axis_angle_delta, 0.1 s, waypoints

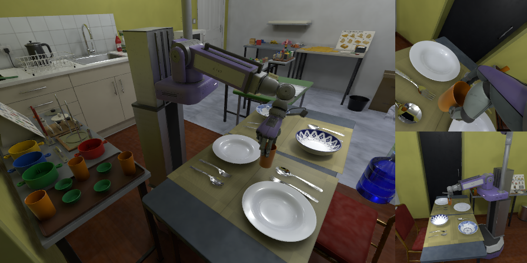R 515 -186 122, 0 -1 -100, -23 -97 1, 50, tips 15 13 122, 24 77 123, 6 78 123, -8 29 64, -17 31 57. Base. Camera 564 -867 609, -41 74 -53, 89 46 -3

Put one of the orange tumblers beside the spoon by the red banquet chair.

position: 4.3 9.0 -1.0; rotation: 0.89 -0.16 0.43 1.0; gripper: 3.5; thumb: 0.1 2.0 -0.4; index: -0.1 -1.1 -0.1; middle: 0.0 -1.1 -0.3; ring: 0.0 0.0 -0.1; little: 0.0 0.0 0.1
base: 0.0 0.0 0.0
